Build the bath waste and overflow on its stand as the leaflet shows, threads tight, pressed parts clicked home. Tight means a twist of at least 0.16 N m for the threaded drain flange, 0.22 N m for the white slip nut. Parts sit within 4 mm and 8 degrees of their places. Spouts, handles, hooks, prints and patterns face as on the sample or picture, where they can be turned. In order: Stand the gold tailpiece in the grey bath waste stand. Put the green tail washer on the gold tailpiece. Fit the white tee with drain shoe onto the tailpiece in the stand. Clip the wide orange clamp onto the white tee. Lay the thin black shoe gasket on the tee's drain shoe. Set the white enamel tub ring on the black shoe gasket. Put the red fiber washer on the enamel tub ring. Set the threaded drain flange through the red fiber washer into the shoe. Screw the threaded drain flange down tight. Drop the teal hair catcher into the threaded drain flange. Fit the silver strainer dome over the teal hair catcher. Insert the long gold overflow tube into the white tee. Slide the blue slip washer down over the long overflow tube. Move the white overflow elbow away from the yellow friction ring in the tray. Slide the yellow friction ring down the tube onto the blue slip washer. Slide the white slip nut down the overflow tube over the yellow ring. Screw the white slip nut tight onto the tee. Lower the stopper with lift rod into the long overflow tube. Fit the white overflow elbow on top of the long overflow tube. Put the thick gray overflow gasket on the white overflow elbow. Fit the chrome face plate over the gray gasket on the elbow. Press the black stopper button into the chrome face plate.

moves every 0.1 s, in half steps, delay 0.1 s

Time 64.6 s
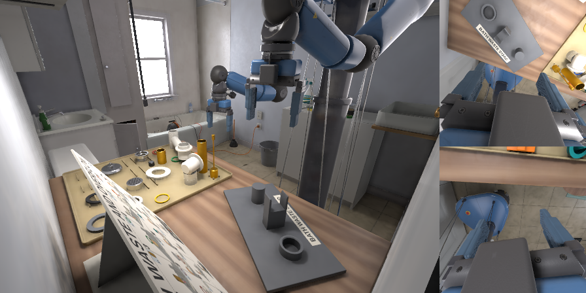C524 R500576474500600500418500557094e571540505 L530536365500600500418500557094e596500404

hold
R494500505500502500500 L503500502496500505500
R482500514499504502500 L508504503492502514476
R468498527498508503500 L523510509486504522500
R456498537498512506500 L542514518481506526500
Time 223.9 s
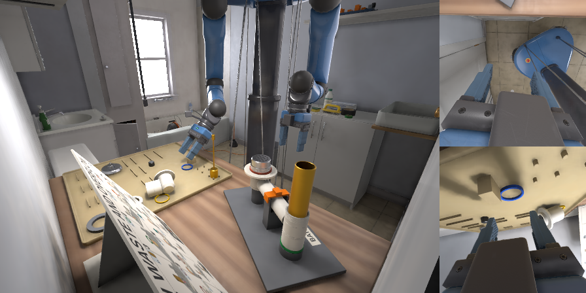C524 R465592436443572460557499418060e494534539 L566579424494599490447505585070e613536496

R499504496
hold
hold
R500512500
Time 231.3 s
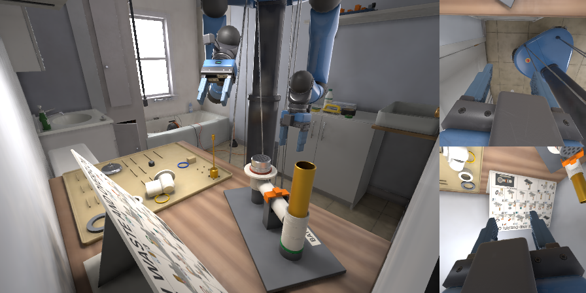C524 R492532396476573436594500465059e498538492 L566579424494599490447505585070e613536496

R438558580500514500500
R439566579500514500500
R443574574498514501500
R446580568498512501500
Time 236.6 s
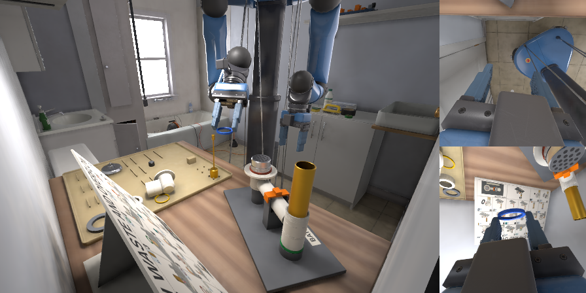C524 R505545379480573435596501472046e500538490 L566579424494599490447505585070e613536496

R572474410499486498500
R571476408497488500500
R569482409497490500500
R571486411497490500500
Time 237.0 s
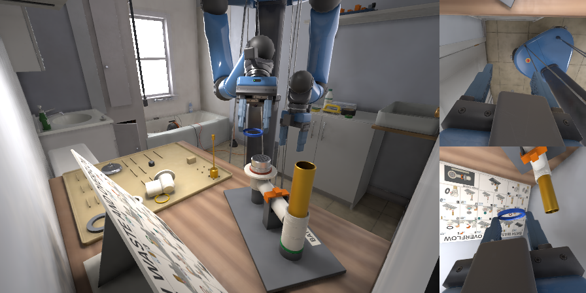C524 R521539358487573433598500481046e507531470 L566579424494599490447505585070e613536496

R566492415497492500500
R560498424497494500500
R545504443499494498500
R529508463500496500500
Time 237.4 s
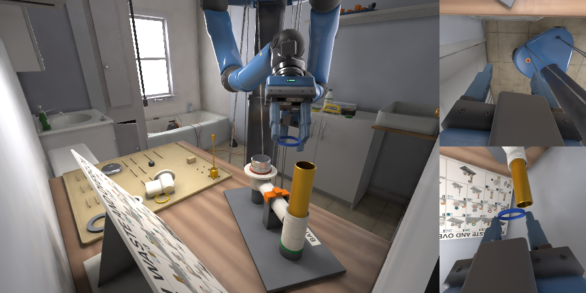C524 R535538340490572431599500486046e515520454 L566579424494599490447505585070e613536496

R512506483
R502502496
hold
hold
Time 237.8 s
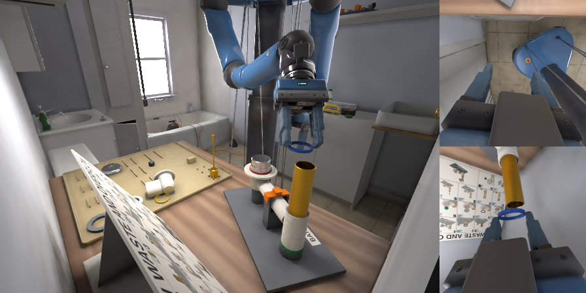C524 R538539337491572431599500488046e517516450 L566579424494599490447505585070e613536496

hold
hold
R502504486
R505512474
R507516472
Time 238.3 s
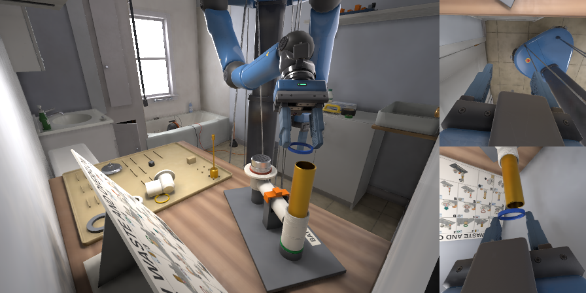C524 R538540336491572431599500487046e517515449 L566579424494599490447505585070e613536496

R506520478502500499500
R503520488
R500518497
R501516502
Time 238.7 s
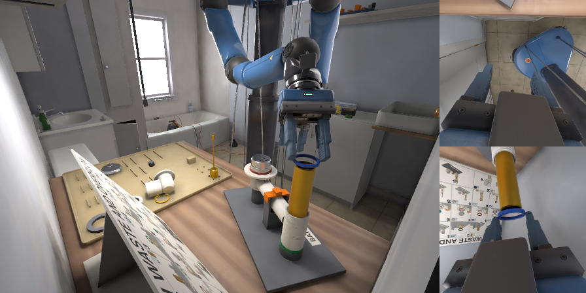C524 R539544331491573432599500487046e518512446 L566579424494599490447505585070e613536496

R501518502
R500530503
R498546501
R498556501
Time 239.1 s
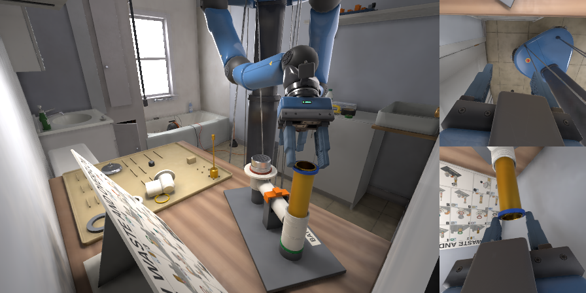C524 R539548331491572431599500487046e518512446 L566579425494599490447505585070e613536496

R498560501
R498562501
R498562501
R498558501
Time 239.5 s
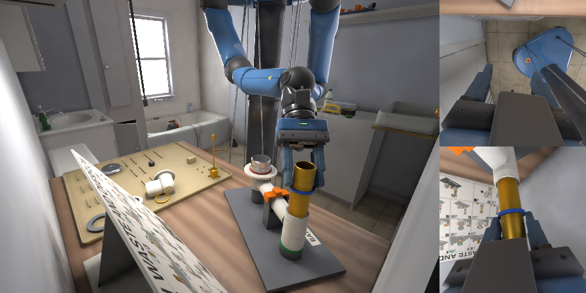C524 R539559331491572431599500487046e518512446 L566579424494599490447505585070e613536496

R500554500
R500542500
R498530501
R500522500
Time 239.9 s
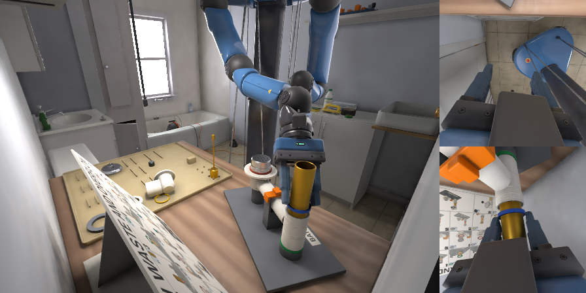C524 R539569331491572431599500487046e518510444 L566579424494599490447505585070e613536496

R499518498
hold
hold
R497504500
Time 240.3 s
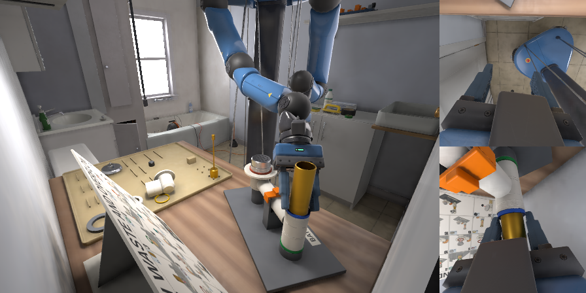C524 R539572330491572431599500487046e519509443 L566579425494599490447505585070e613536496

R499500498500500500510
hold
R500498500
hold
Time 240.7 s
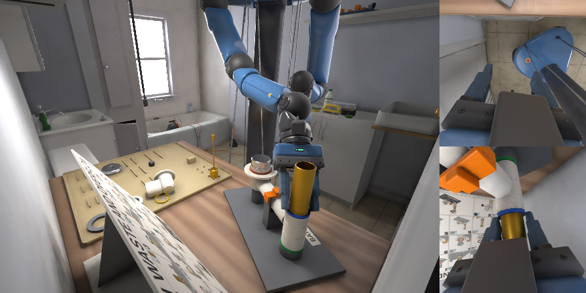C524 R539572330491572431599500487046e519509444 L566579424494599490447505585070e613536496

hold
hold
R500498503
R501490514
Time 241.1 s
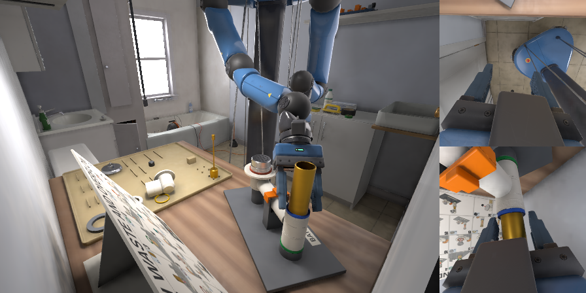C524 R539572330491572431599500487056e519510444 L566579424494599490447505585070e613536496

R503480528
R505472539
R502468546
R490470553503504500500
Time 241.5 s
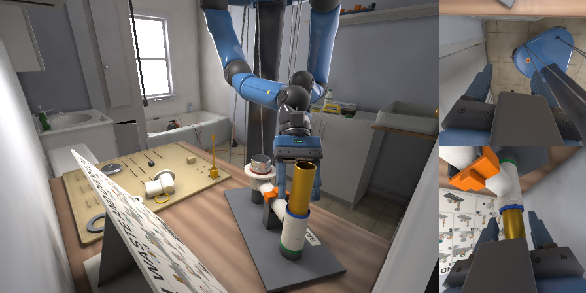C524 R540567336491572431599500487056e517516451 L566579424494599490447505585070e613536496

R472474559507508500527
R442482566510514497500
R415490570513522498500
R399498569518528497500
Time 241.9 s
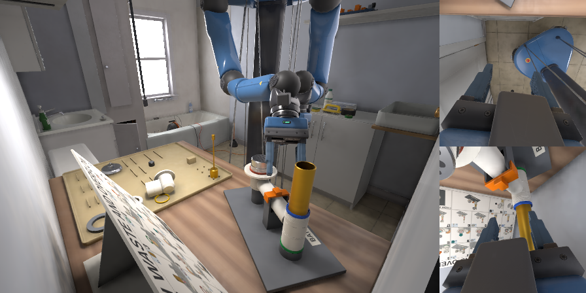C524 R534562349488575435598499482056e513526462 L566579424494599490447505585070e613536496

R395504567518534497500
R393510564519540498500
R389512562521544501500
R388516560521546504500
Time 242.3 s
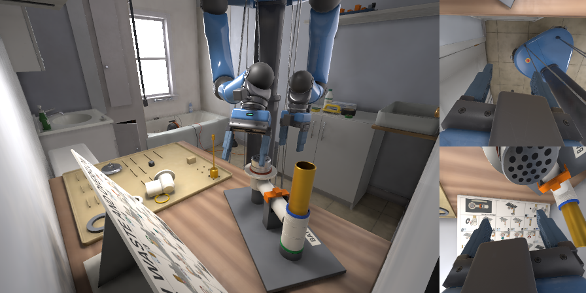C524 R511562364476583450591501458083e506531469 L566579424494599490447505585070e613536496

R389522559519548505500
R388524558516548508500
R388528558514546512500
R391534555510542513500
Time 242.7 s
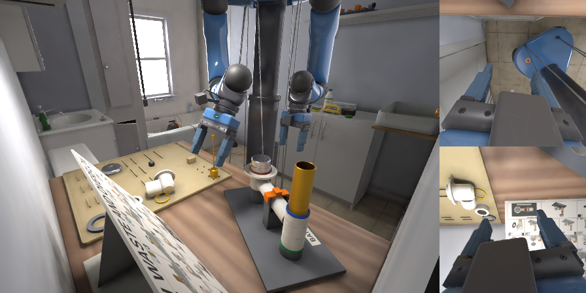C524 R487566377460587473571511430083e501532471 L566579424494599490447505585070e613536496

R396540552507536512500
R408546547506528511500
R422548539504520509500
R445544527503514508500
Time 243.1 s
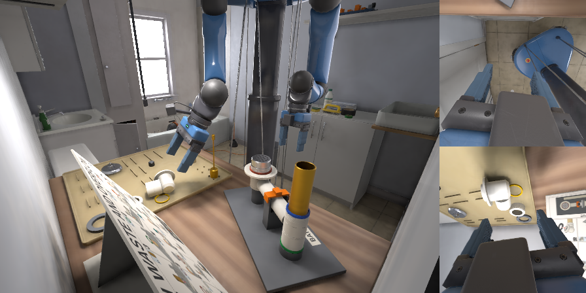C524 R464575389448585491548521415083e496533473 L566579424494599490447505585070e613536496

R469534516502510506500
R486516508
R497504502500500500500
hold
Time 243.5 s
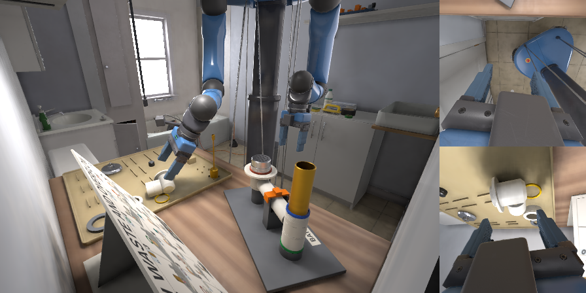C524 R456583393444583497540524412083e494534475 L566579424494599490447505585070e613536496

hold
R498516504500502497500
R496534508502502496500
R494544512504502495500
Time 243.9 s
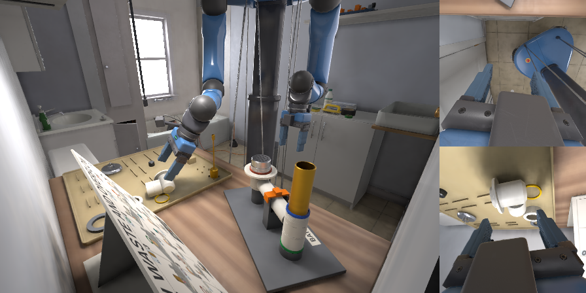C524 R456584393445583497540524412083e494534475 L566579424494599490447505585070e613536496

R494548512504502495500
R494544509
R496536508499500498500
R498526507
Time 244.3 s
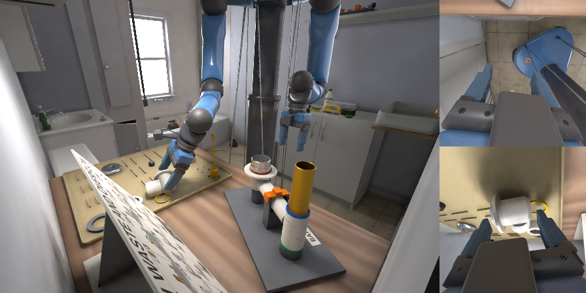C524 R454594396447585500540525412083e493534475 L566579424494599490447505585070e613536496

R499516506500500500460
R500506503500500500460
R500502500500500500460
hold
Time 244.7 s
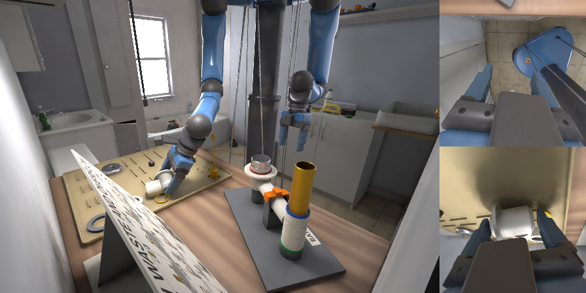C524 R454598397447585500540524411083e493534475 L566579424494599490447505585070e613536496

R500500500500500500460
R502498499500498500460
R500498500500498500490
R500500500500500500490
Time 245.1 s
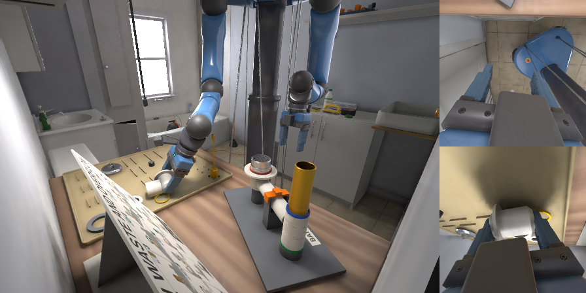C524 R454599397447585500540524412068e493534475 L566579424494599490447505585070e613536496

R500498500500502500490
R500488500
R500476500
R500462503496502498500
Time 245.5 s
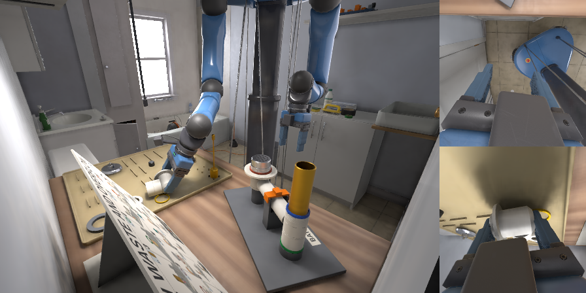C524 R454597397447585500540524412068e493534475 L566579424494599490447505585070e613536496

R501452504492504493500
R499452516481514482500
R497456525470524470500
R497466532465530464500
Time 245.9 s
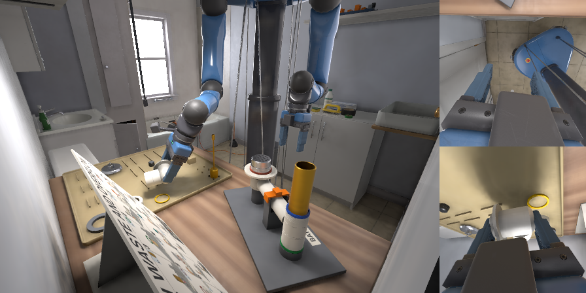C524 R454588398454588495536514408068e492536480 L566579424494599490447505585070e613536496

R498476534464534459500
R499484531467534457500
R498488527469534456500
R499490526472534453500
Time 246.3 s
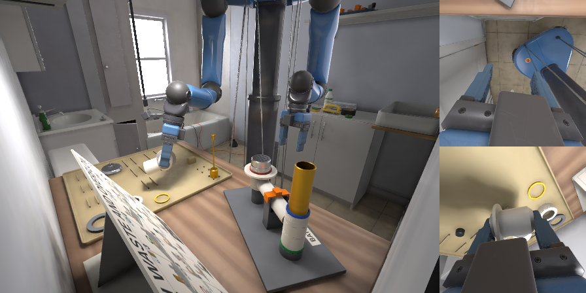C524 R453582405479595479511481403068e491538493 L566579424494599490447505585070e613536496

R501492527475534451500
R501494527477532450500
R499494526480532447500
R501494527484530447500
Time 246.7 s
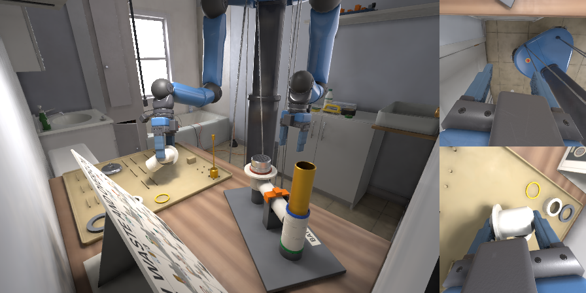C524 R453580411507592461475464410068e492539501 L566579424494599490447505585070e613536496

R499496528486530445500
R497500532489528443500
R497504535491526442500
R496510538493522445500
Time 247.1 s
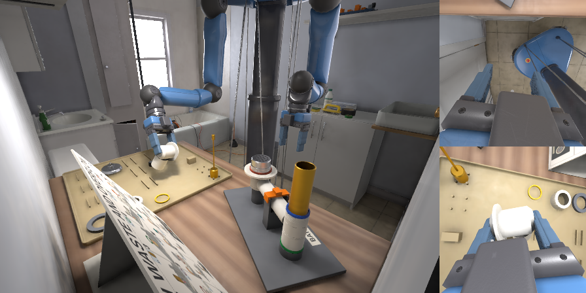C524 R453580418534578447441473424068e492540504 L566579424494599490447505585070e613536496

R496516538495518451500
R496518528497514462500
R498518517498508474500
R499510508500504487500
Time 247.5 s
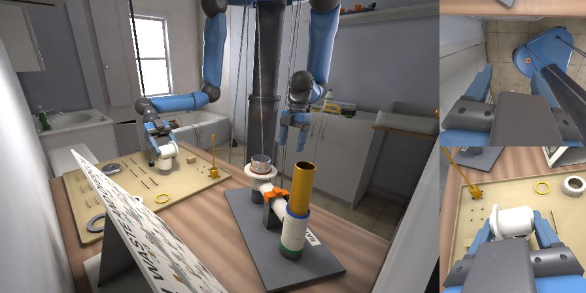C524 R452583426551559437424495435068e490540504 L566579424494599490447505585070e613536496

hold
hold
R502514499
R499526498501500502500
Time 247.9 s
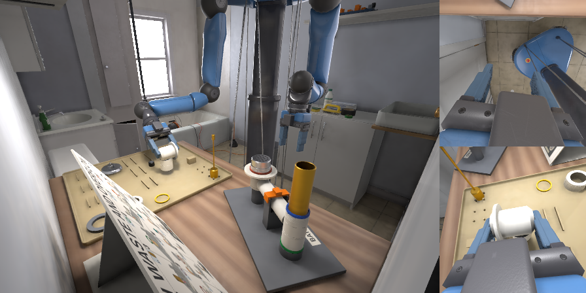C524 R452584427553556436423500436068e489539504 L566579424494599490447505585070e613536496

R499524498
R500518500
hold
hold
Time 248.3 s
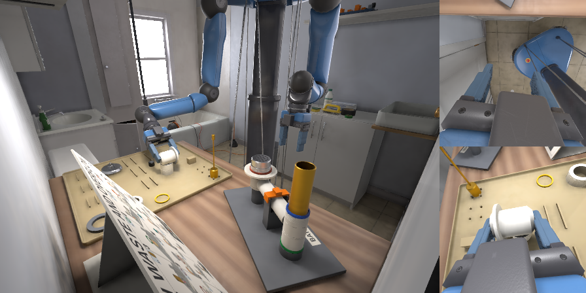C524 R452589426553556436423500436068e488539503 L566579424494599490447505585070e613536496

hold
hold
R500502500502500499519
hold
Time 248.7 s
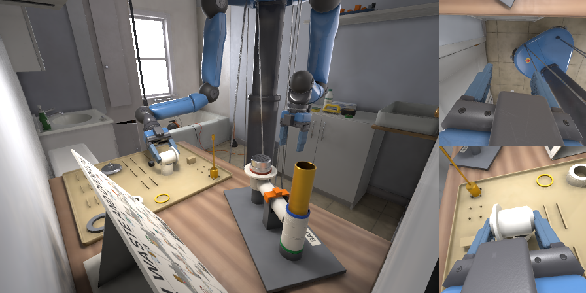C524 R452589426552556436423500436068e488539503 L566579424494599490447505585070e613536496

hold
hold
hold
hold
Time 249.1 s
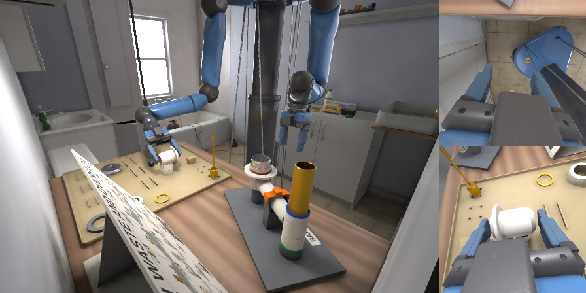C524 R452590426553556436423500436087e488539503 L566579424494599490447505585070e613536496

hold
hold
R498492504
R493478508
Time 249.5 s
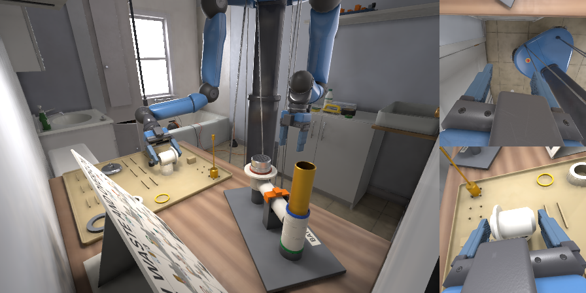C524 R452590426553557437423500436087e488539503 L566579424494599490447505585070e613536496

R490462513
R486452518
R485444514498498507500
R487434502492494519500
